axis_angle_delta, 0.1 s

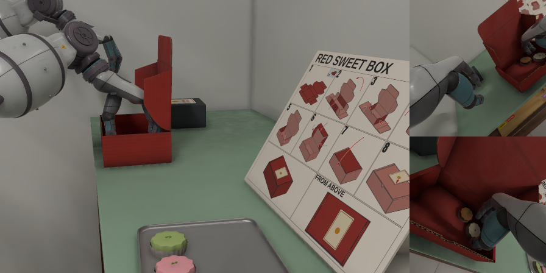R 704 98 48, 0 -16 -99, 100 -5 1, 59, tips 20 18 153, 30 98 155, 6 95 155. L 650 409 173, 16 -3 -99, -96 22 -17, 24, tips 21 -36 153, 30 -80 154, 5 -80 154. Base. Camera 616 -917 318, 25 94 -25, 97 -25 0

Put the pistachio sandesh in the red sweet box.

right position: -2.0 0.0 3.8; rotation: -0.46 0.89 -0.01 0.3; gripper: 5.9; thumb: 0.1 0.0 0.0; index: 0.0 0.1 0.0; middle: 0.0 0.3 0.0
left position: -0.1 0.0 0.0; thumb: 0.0 0.0 0.0; index: 0.0 0.1 0.0; middle: 0.0 0.0 0.0
base: 0.0 0.0 0.0
